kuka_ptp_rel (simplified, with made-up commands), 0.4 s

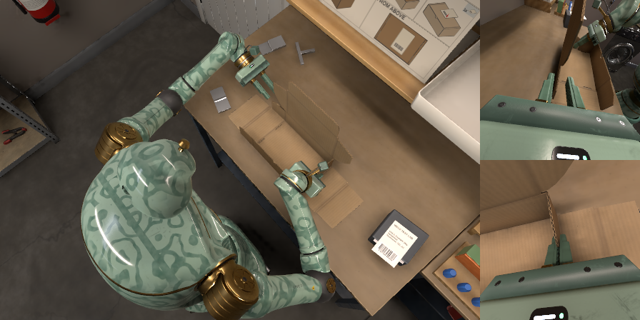R joints 43 26 -57 119 52 -117 100, 493 -109 26, 60 0 -80, 0 -100 0, 2. L joints 47 29 -14 70 136 -113 -37, 556 197 101, 2 -92 -39, -100 -4 4, 24. Torso joints 308. Base. Camera 159 -331 1225, 14 34 -93, 77 -63 -12

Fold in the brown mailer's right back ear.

R: PTP_REL {A1 0.00, A2 -0.03, A3 -0.03, A4 -0.05, A5 -0.03, A6 0.01, A7 0.00}
R: GRIP(0.0)
L: PTP_REL {A1 2.64, A2 4.17, A3 -6.77, A4 0.28, A5 -3.23, A6 6.61, A7 29.60}
L: GRIP(12.4)
